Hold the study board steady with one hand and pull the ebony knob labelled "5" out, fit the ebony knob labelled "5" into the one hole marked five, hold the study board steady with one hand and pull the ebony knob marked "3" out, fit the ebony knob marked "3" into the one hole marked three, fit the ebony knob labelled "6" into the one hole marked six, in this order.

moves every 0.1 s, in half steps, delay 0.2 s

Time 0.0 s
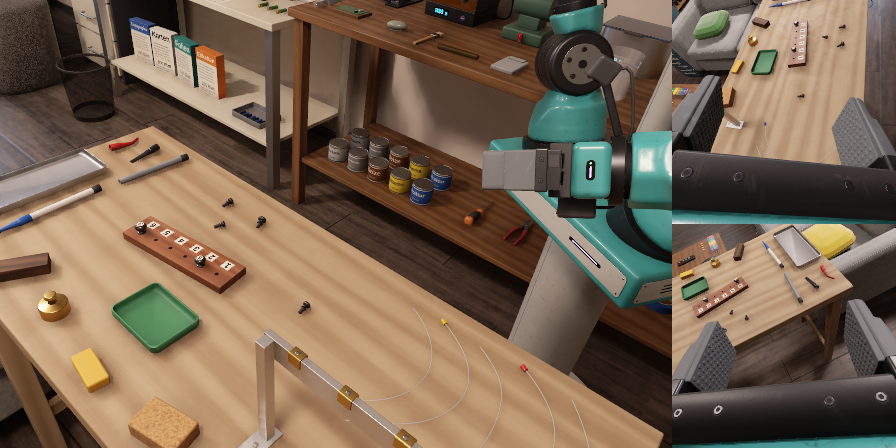C537 R489571526417533455453503588094 L544577378411528536546546576094

hold
R499504494500498500500
R495508485500494500496
R488518465498488498500
R480532442495480497495
R475542425495474497500 L494504503
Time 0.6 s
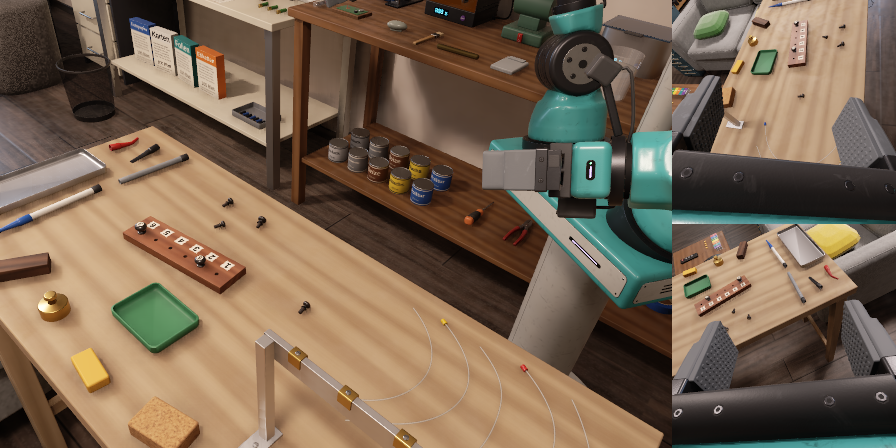C537 R489573524418533452451503587090 L544577378411528536546546576094

R473548413495470497494 L487510506504502497500
R470550408495468495500 L471524511507504493500
R470552406495468495493 L452536518508508488497
R470552406495468497500 L435550525510508484500
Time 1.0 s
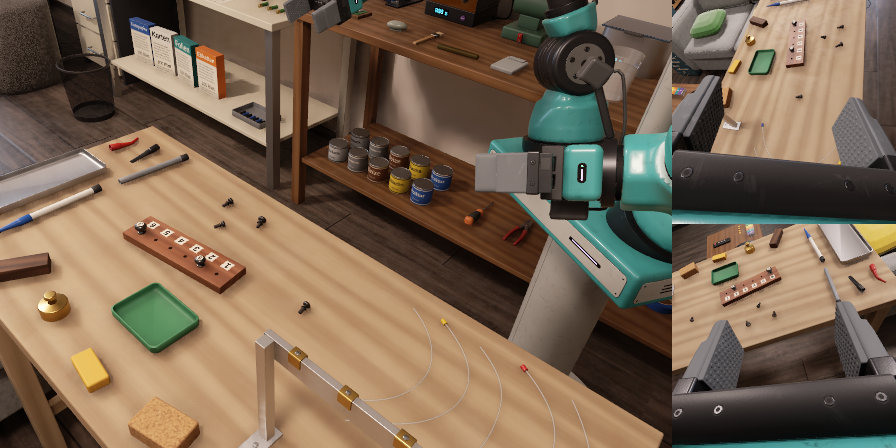C537 R484581509429533438436507577079 L542578379412529537546545576094

R472552407495468497494 L426558531511508482500
R473550409495470497500 L424560531511508482500
R471552410498470498494 L422560529509506480496
R471552410498470498500 L420562532509504482500
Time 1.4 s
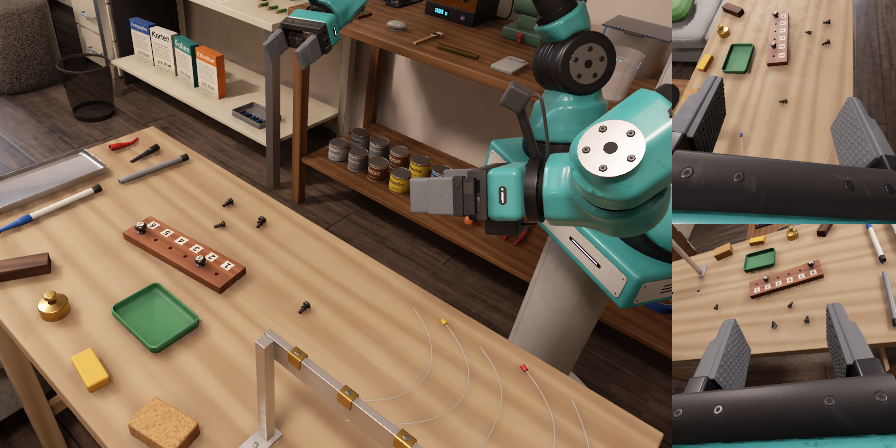C537 R477593486449532420418512557066 L527590385418536545556532576091

R473550411498472498494 L422560531508502485500
R470552408500472500500 L420562530506500485500
R470552408500472500494 L420560530506500485497
R471550412500474502500 L422560529506498485500
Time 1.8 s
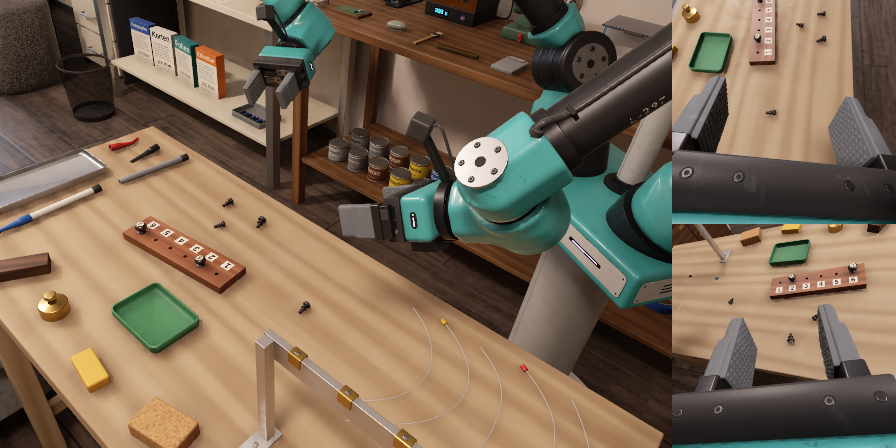C537 R470605466469532410408514537054 L510603392425543550562519576087

R471552410500474502494 L420562530504498487500
R471552412503474504500 L422560529502496488500
R471554410503476506494 L419562528502494489496
R471552410503478506500 L420560530503494491500
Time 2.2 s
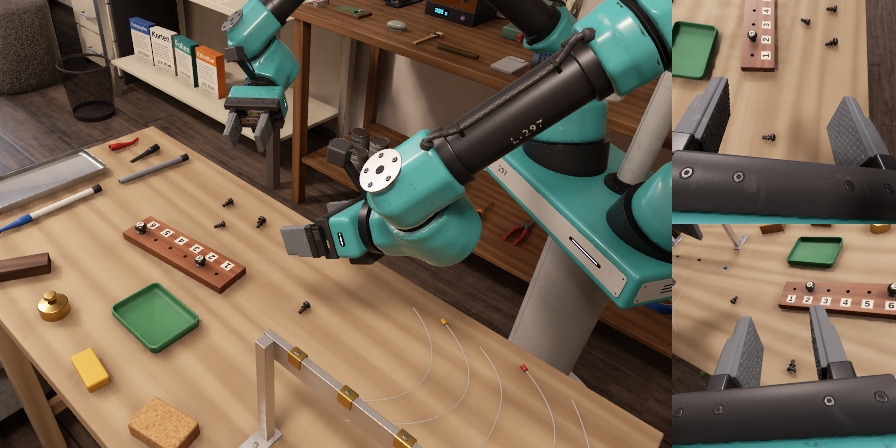C537 R464616446488532406402513517042 L492617398430549552563509577084

R469554410505478507495 L417562528503492491500
R470548416506480509500 L423556527501492492500
R470550416506482509500 L423556527501492494500
R476540431504486510500 L437544521501492496500
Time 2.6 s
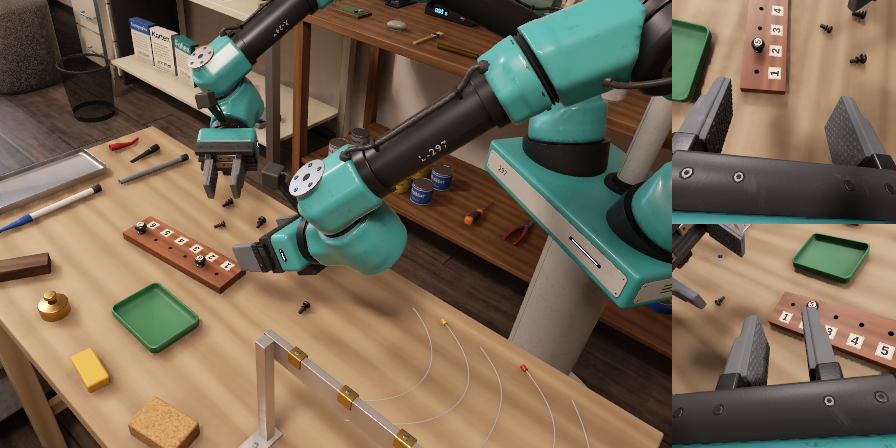C537 R458626429502534406400509502031 L477628404431553550561504579080

R480536441504490510500 L446538517502492498497
R485524458503494508500 L463526510500494500497
R490512477501498504497 L481514505500496500500
R494504491500500502497 L492504501
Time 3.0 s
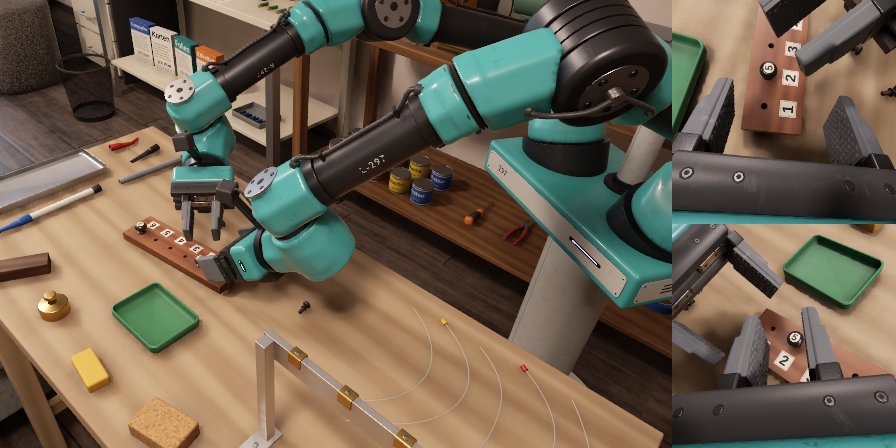C537 R453636413511538408401503490031 L462639409431556547557500582077

hold
L500500498
L500500500
hold
hold
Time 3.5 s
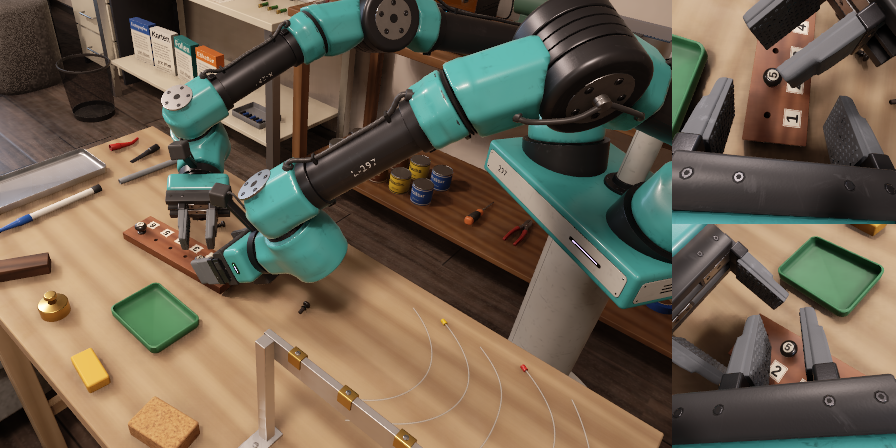C537 R452638410511539409401501488028 L459641410431556546555500583077

R500506498 L500504500500500500497
R501512496500500500497 L500510498500500500493
R501518496 L500516498
R502518498 L500518498
R502520498 L500520498
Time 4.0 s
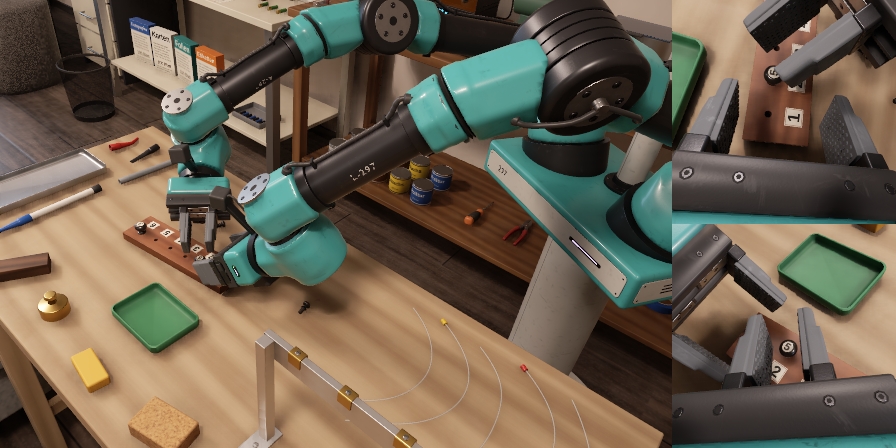C537 R452640409511539409401501488025 L459643410431556546555500583070

R502518498 L500518500
R500512500 L500512500
R500506500 L500506500
hold
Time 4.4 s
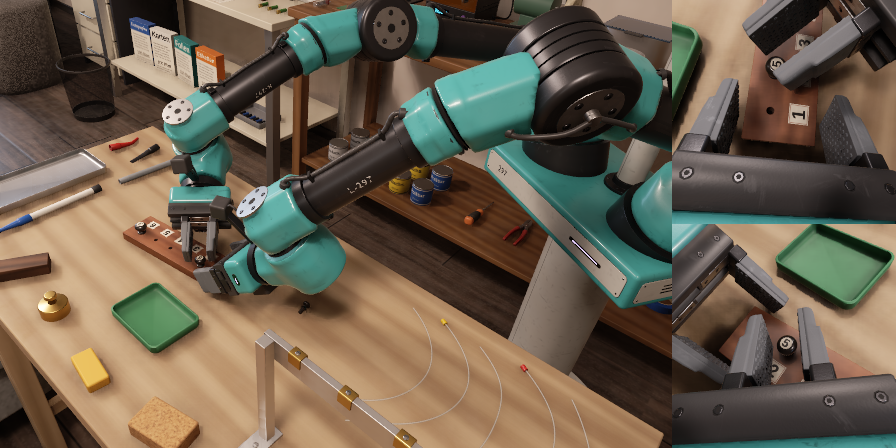C537 R452644409511539409401501488025 L459647410431556546555500583070

hold
R500500500500500502475 L500500500500500500460
R500500500 L500500500500500500460
L500500500500500500460
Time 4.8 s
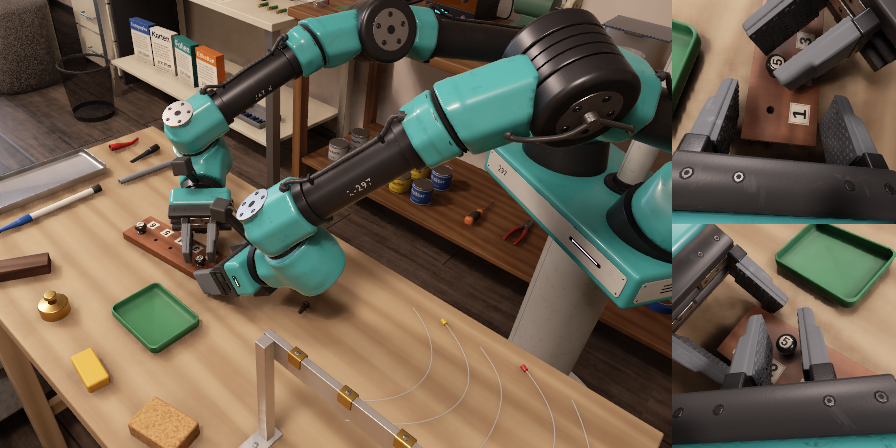C537 R452644409511539409401501488025 L459647410431556546555500583070

L500500500500500500460
L502502500500500500490
R500498500 L502510502500500500490
L504520501500500500490
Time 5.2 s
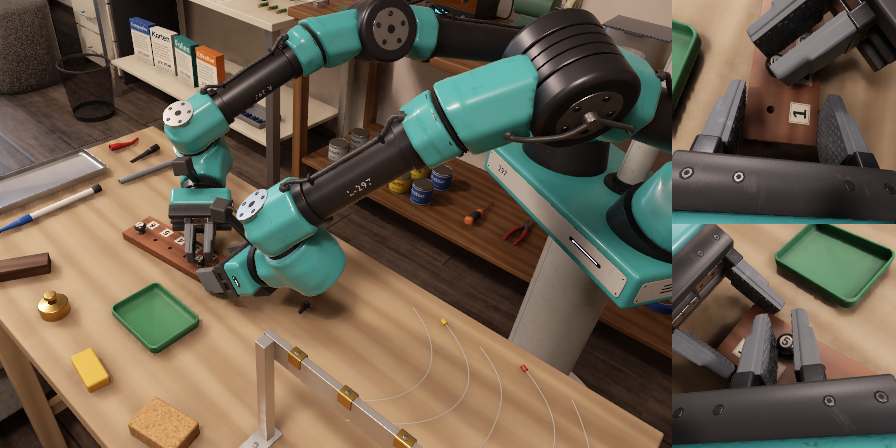C537 R452644409511540409401500488016 L459647409430556546555500583060

R500496500 L505522503
hold
R500494500
R500492500
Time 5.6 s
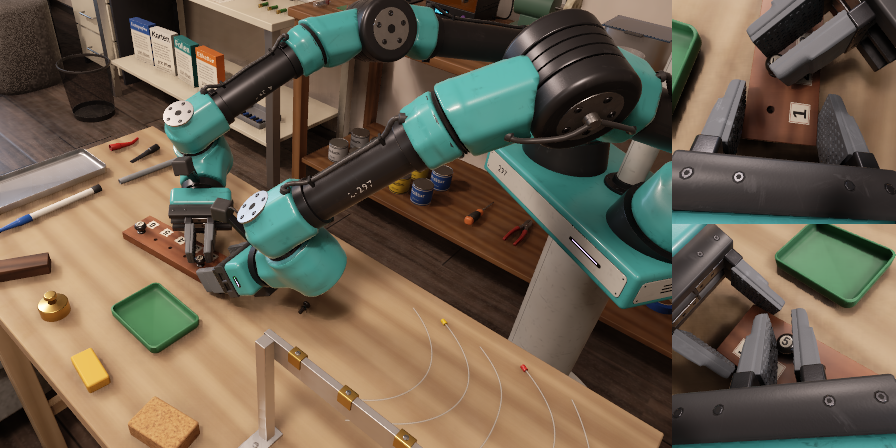C537 R452644409511540409401500488016 L459647409430555546555501583060

hold
R498494500
R498494500
R500494500
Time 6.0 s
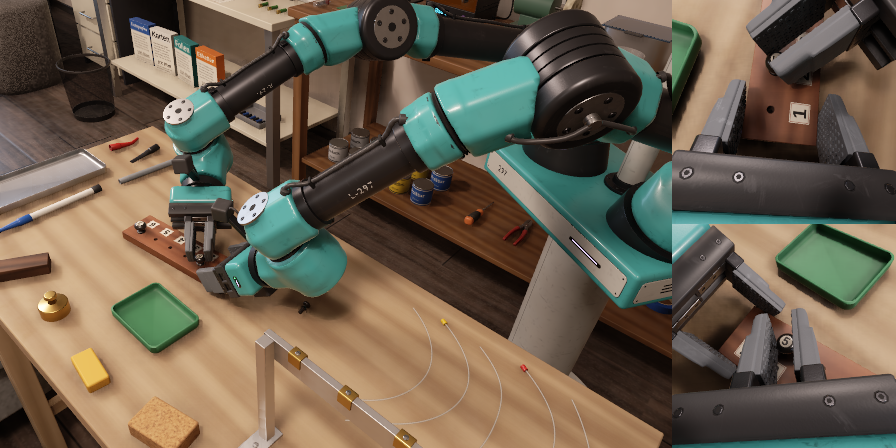C537 R452643409511540409401500488016 L459647409430555546555500584060

R500492500
R500490500 L505520503
R500488500 L502512502
R500488500 L500506500
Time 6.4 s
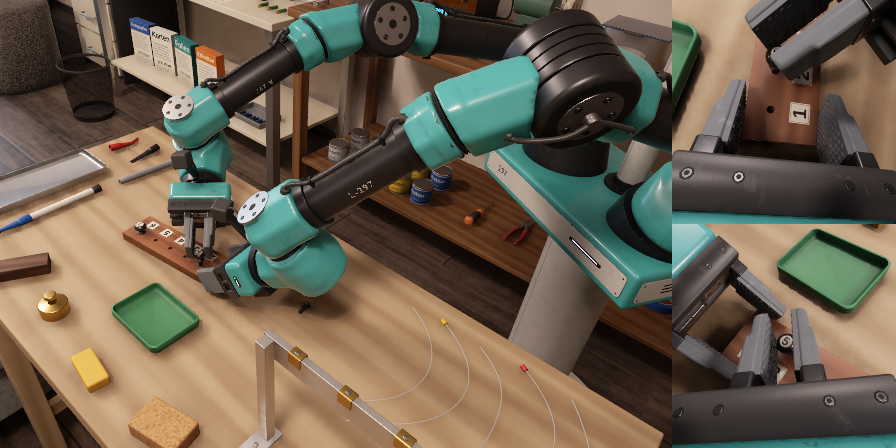C537 R452641409511539409401500488016 L459647409430555546555501584060

L500504500
hold
hold
L500504500500500498518
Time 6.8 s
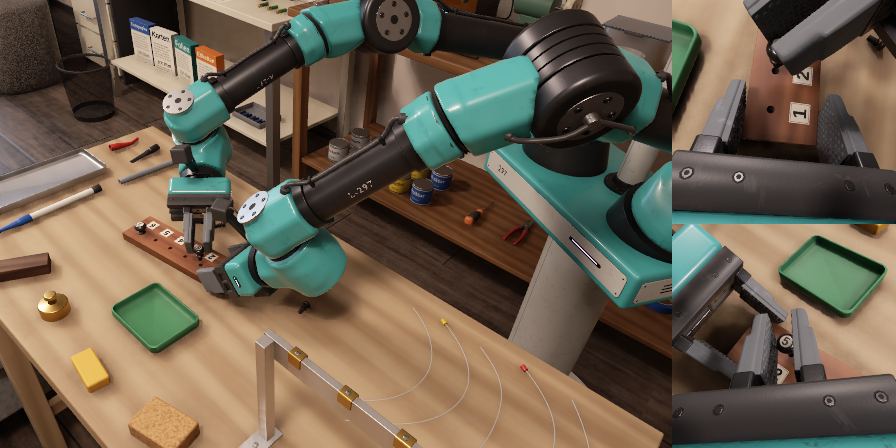C537 R452639409511540409401500488016 L459647409430555546555500584060

hold
hold
hold
hold
hold
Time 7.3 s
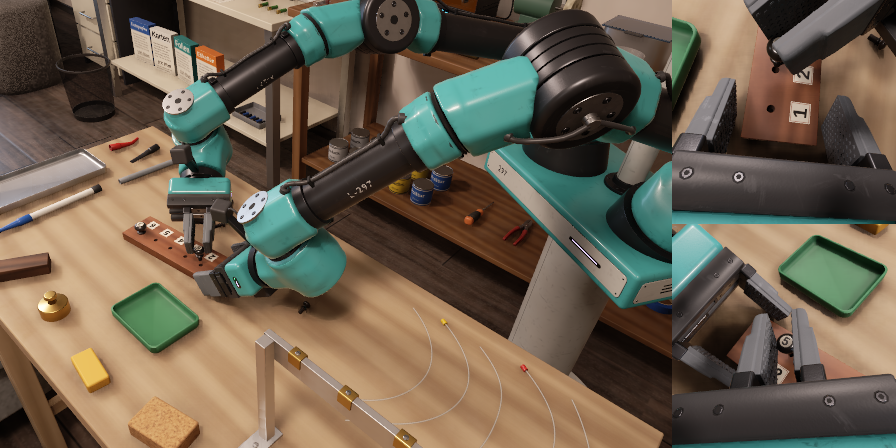C537 R452639409511539409401500488016 L459647409430555546555500584074

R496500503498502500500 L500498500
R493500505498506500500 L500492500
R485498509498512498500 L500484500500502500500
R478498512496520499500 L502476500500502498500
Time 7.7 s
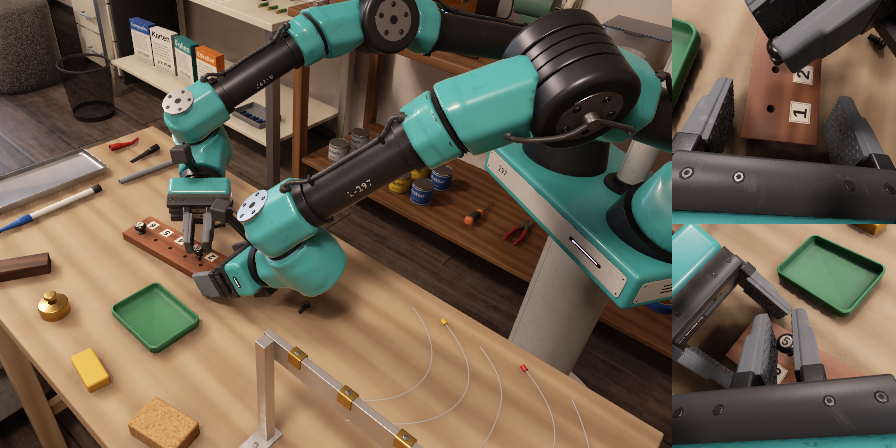C537 R452639409510539408401500490016 L459647409431556546555500584078

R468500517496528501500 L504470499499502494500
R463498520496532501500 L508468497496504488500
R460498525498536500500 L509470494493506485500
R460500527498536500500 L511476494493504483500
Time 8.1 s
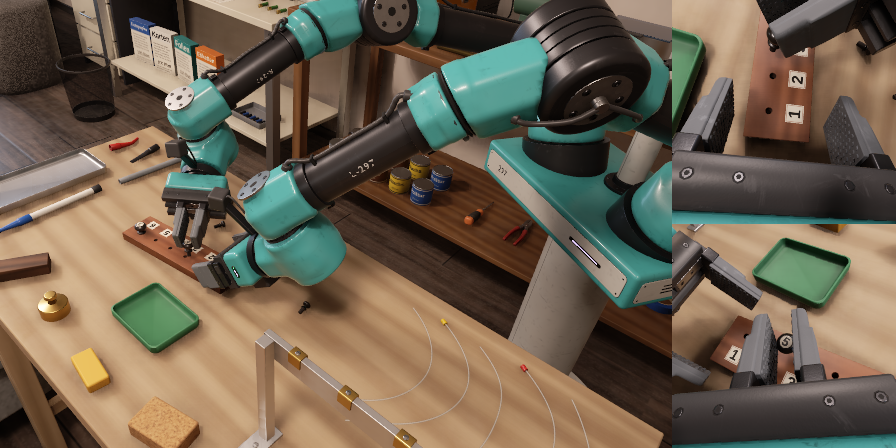C537 R447639412497537407400500503016 L460643409432557546556499583078

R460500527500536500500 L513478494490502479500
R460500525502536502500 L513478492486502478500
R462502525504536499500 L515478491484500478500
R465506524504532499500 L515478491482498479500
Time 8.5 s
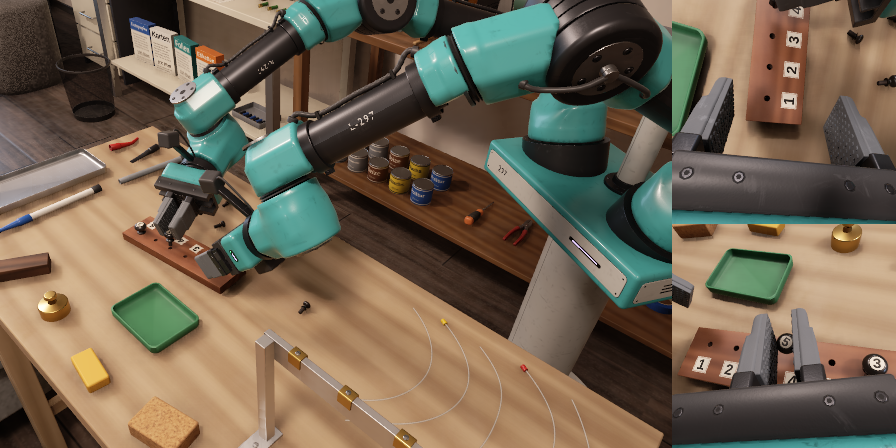C537 R438639417472536411405500530016 L463637408442568545558496581078

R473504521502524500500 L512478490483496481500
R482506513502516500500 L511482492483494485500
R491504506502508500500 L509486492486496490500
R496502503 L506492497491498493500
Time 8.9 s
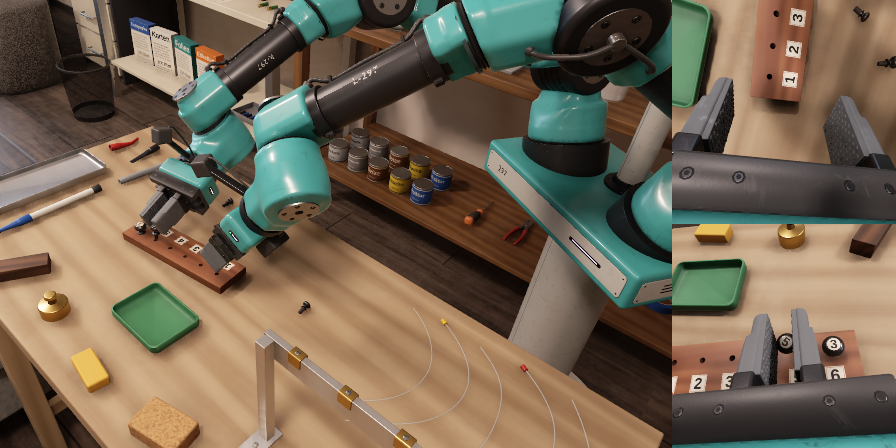C537 R431640422453538420414499551016 L466632406454581535557497582078

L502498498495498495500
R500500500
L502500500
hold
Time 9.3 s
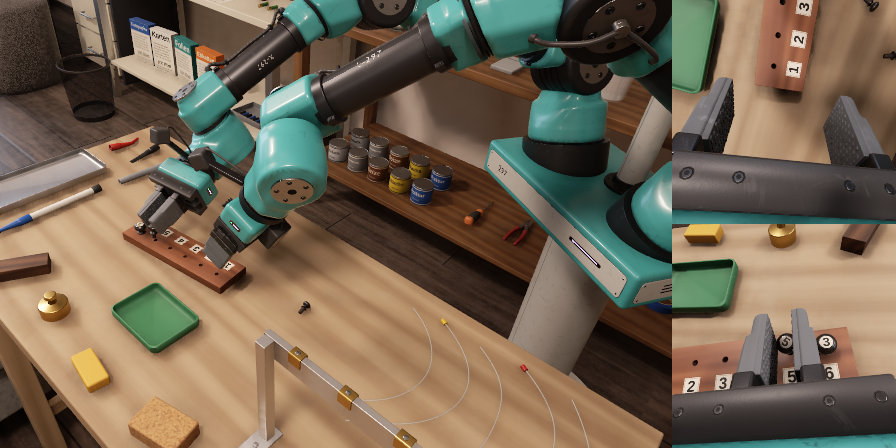C537 R430640423450539423416499554016 L467630405458586528555500584078

hold
R500502500502500498500
R500502500505500495500
R500502498509500492500
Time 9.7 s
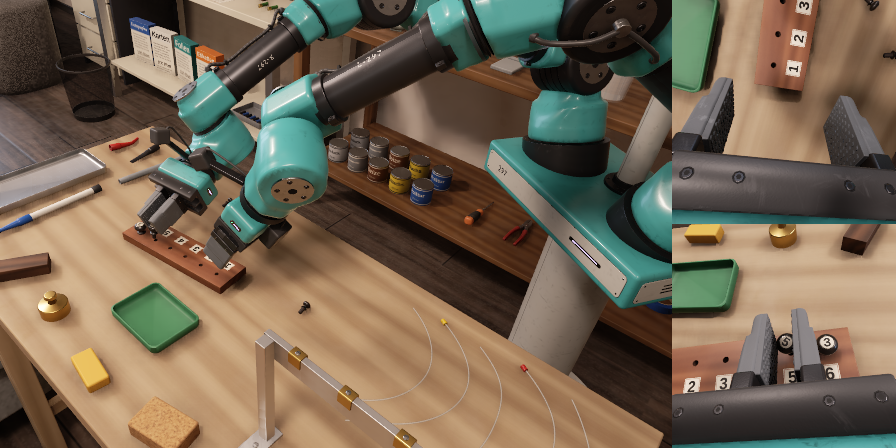C537 R430640423450539423416499554016 L467630405458586528555500584078

R500502498513500492500
R500502498511502492500
R498500498507502495500
hold
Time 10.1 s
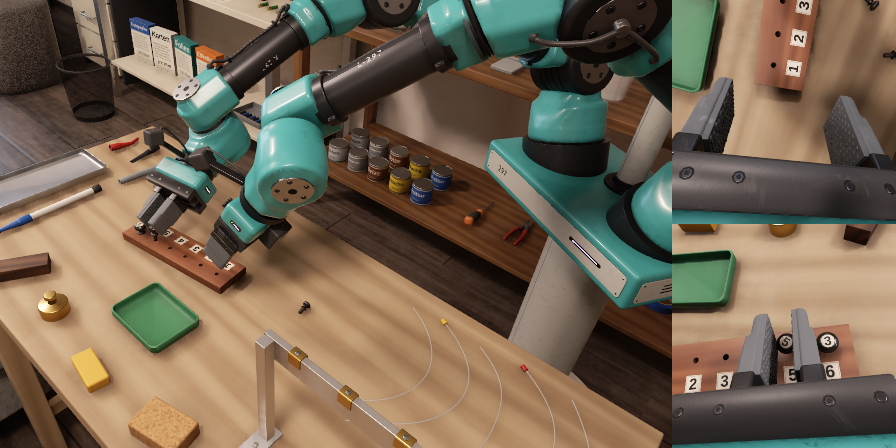C537 R430641423453547425416500554016 L467630404458586528555500584078

R500500500502500500500
hold
hold
R502502500
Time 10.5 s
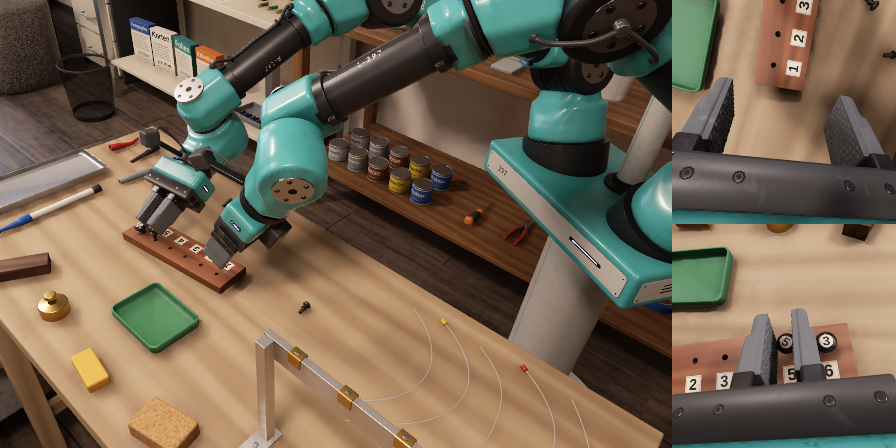C537 R429641423453549427416500554016 L467630404458586528555500584078

R500504500
R500506500
R500506500
R500504500
R500504500
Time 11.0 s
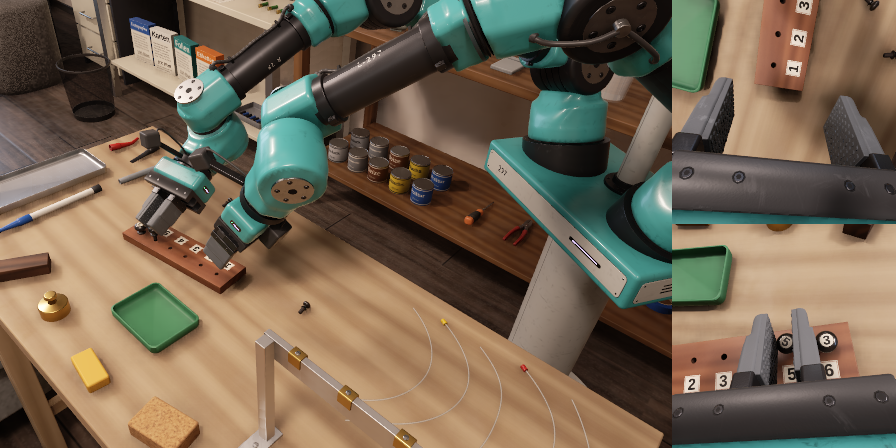C537 R429642423453549427416500554016 L467630404458586528555500584078

hold
hold
hold
R500504500
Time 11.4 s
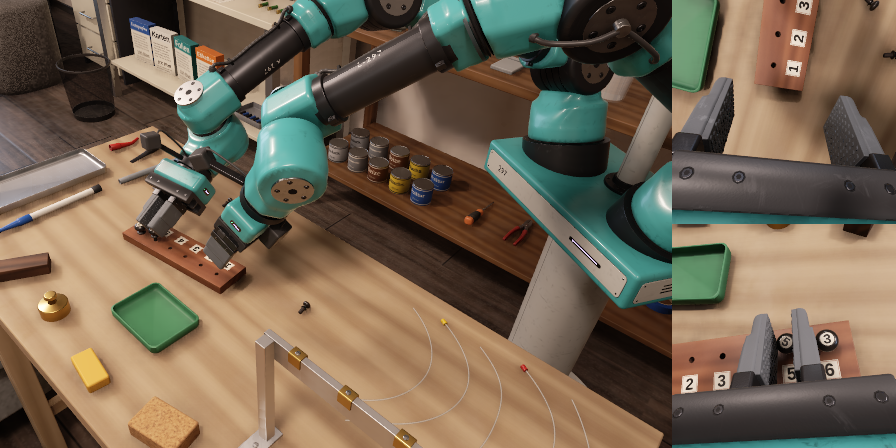C537 R429642423453549427416500554016 L467630404458586528555500584078

R500506500
R500508500
R500510500
R502510500
R502512498
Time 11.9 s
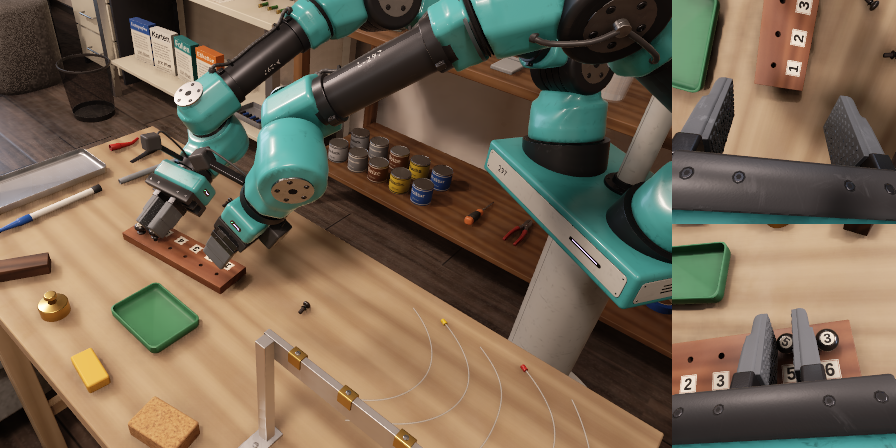C537 R429643423453549427416500554016 L467630404458586528555500584078

R502514498
R502514500
R502516500
R502518500
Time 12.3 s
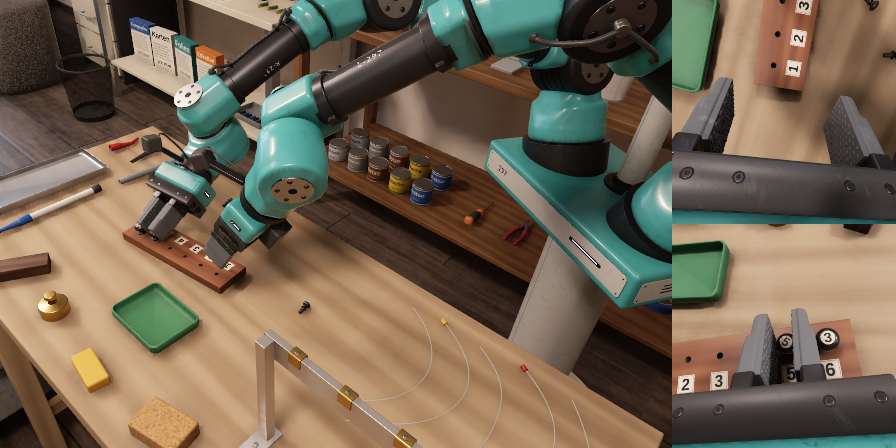C537 R429643423452549427416500554016 L467630405458586528555500584078

hold
hold
R500504500
R500496500
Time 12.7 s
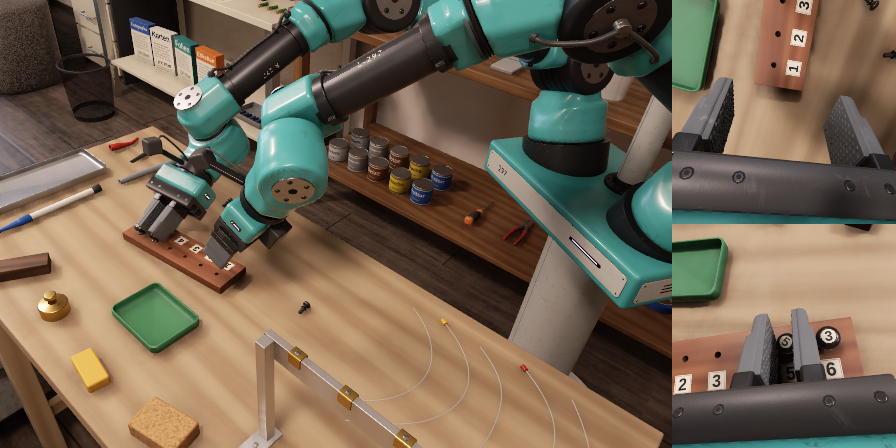C537 R429644423453549427416500554016 L467630404458586528555500584078

hold
hold
hold
hold
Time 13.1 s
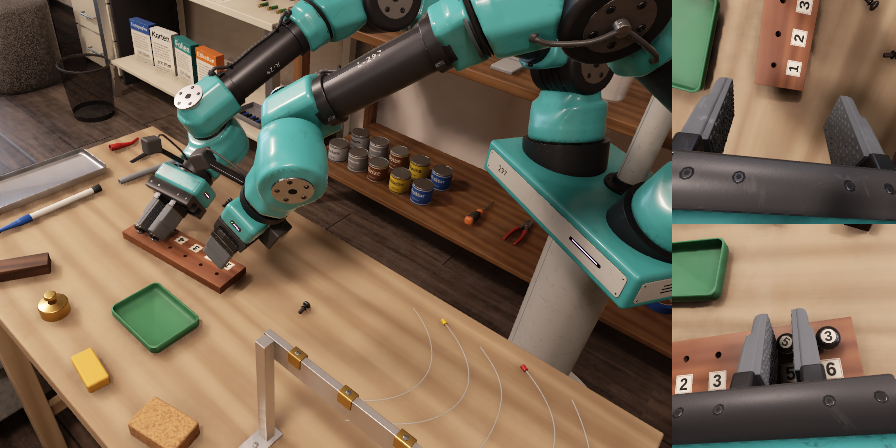C537 R429644423453549427416500554016 L467630405458586528555500584078

R500500500500500500510
R500502500500500500507
hold
hold
R500498500 L498500500
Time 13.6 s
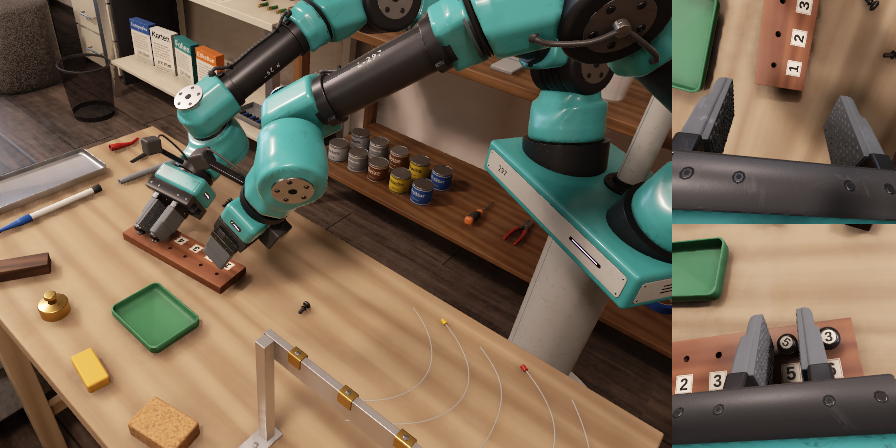C537 R429644423453549427416500554023 L467630404458586528555500584078

R500496500 L493504505
R500492500 L484512511
R496484503 L469522519
R493476505500500500504 L456530528
R486476511 L447538535
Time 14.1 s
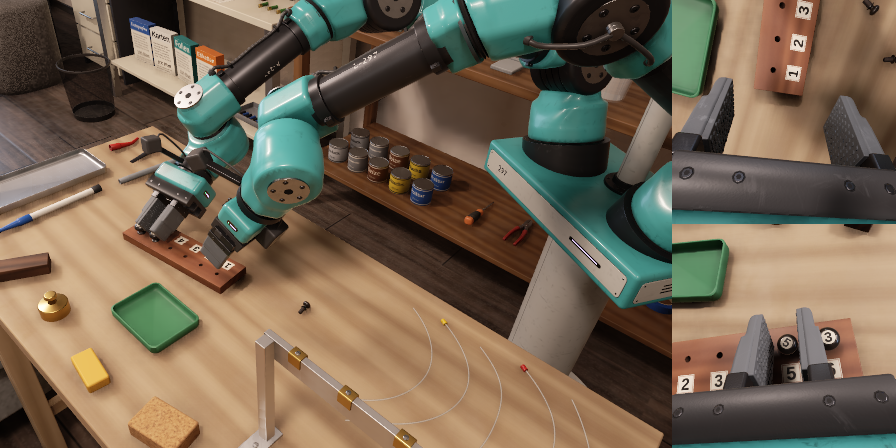C537 R429643423453549427416500554023 L465631406458586528555500584078

R480480515500500500506 L445538538
R477488518502500500500 L453534532
R477494518 L464526524
R484500513 L476516514
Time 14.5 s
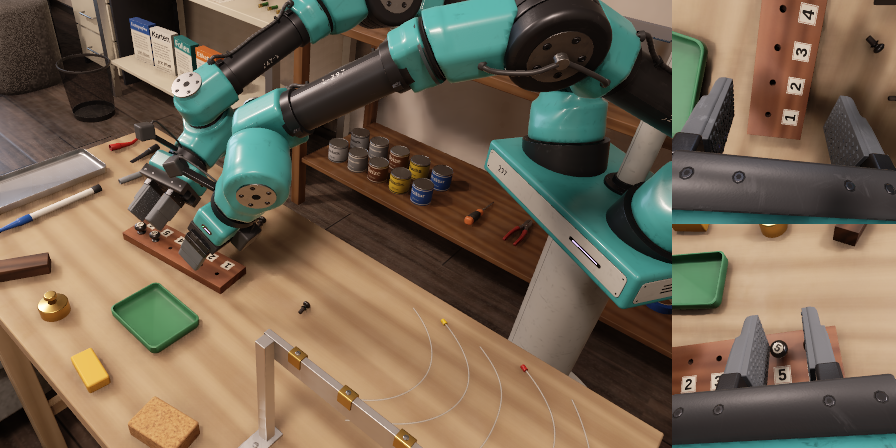C537 R427639425453549427416500554031 L455638413458587528555500584078

R489500508 L488508510
R494500503500502498500
R498500502
R500500500500500500500 L500500500
